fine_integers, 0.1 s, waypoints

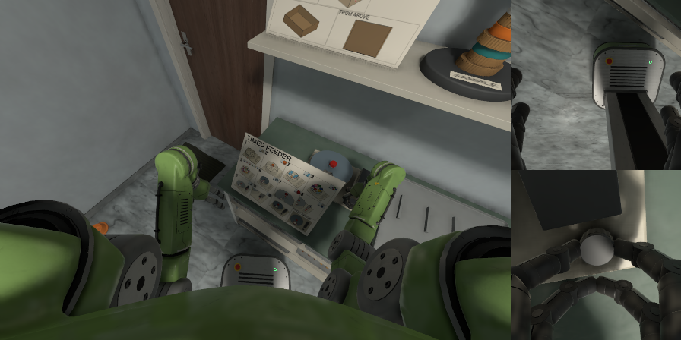R 411 -421 28, -4 3 -100, -66 -75 0, 23, tips 19 -18 146, 18 21 146, -18 5 142, -18 -5 142. L 324 213 180, 0 0 -100, 0 -100 0, 126, tips 18 74 147, 18 -74 147, -18 -74 147, -18 74 147. Base. Camera 99 5 782, 53 3 -85, 6 -100 0
41060,-42117,2849,-29257,10988,758,2299,1868,-1804,14633,1842,2095,14634,-1842,495,14164,-1842,-512,14168,32396,21269,18017,-31413,2,12,12610,1842,7401,14657,1842,-7407,14654,-1842,-7407,14654,-1842,7408,14653,0,0,0

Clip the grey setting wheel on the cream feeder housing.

41007,-42109,2301,-29164,11061,746,878,1885,754,13420,1742,-1789,12540,-1842,-1703,12862,-1842,1597,12954,32476,21191,18015,-31406,1,11,12610,1842,7402,14656,1842,-7410,14652,-1842,-7410,14652,-1842,7410,14653,-29,-44,-2
